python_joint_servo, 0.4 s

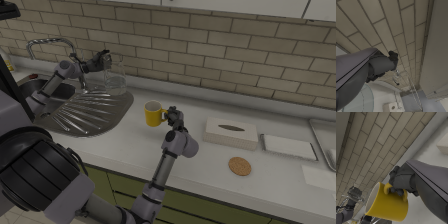R joints 10 18 112 77 -53 49, 550 -142 193, 5 100 0, 99 -5 -12, 0, tips 33 82 80, 20 28 89, 5 26 82, -12 41 58, -27 36 55. L joints 21 29 102 90 -37 55, 634 248 303, 25 -94 24, -97 -24 6, 0, tips 48 -84 83, 22 -44 72, 5 -45 61, -12 -44 56, -28 -43 55. Torso joints 478. Base. Camera -3 -522 749, 65 41 -64, 56 -83 3
right.servo_j([0.170, 0.308, 1.958, 1.352, -0.933, 0.863])
right.gripper.move(0.000)
right.move_thumb(0.033, 0.082, 0.080)
right.move_index(0.020, 0.028, 0.089)
right.move_middle(0.005, 0.026, 0.082)
right.move_ring(-0.012, 0.041, 0.058)
right.move_little(-0.027, 0.036, 0.055)
left.servo_j([0.375, 0.509, 1.786, 1.573, -0.640, 0.956])
left.gripper.move(0.000)
left.move_thumb(0.048, -0.084, 0.083)
left.move_index(0.022, -0.044, 0.072)
left.move_middle(0.005, -0.045, 0.061)
left.move_ring(-0.012, -0.044, 0.056)
left.move_little(-0.028, -0.043, 0.055)
torso.move(0.478)
base.move(0.000, 0.000, 0.000)

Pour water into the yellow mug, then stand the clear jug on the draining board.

right.servo_j([0.377, 0.062, 1.673, 1.321, -1.169, 0.662])
right.move_thumb(0.031, 0.075, 0.088)
right.move_index(0.020, 0.028, 0.084)
right.move_middle(0.005, 0.025, 0.075)
right.move_ring(-0.012, 0.039, 0.062)
left.servo_j([0.365, 0.642, 1.733, 1.643, -0.699, 0.800])
left.move_thumb(0.044, -0.087, 0.081)
left.move_index(0.022, -0.046, 0.066)
left.move_middle(0.005, -0.048, 0.058)
left.move_ring(-0.012, -0.045, 0.054)
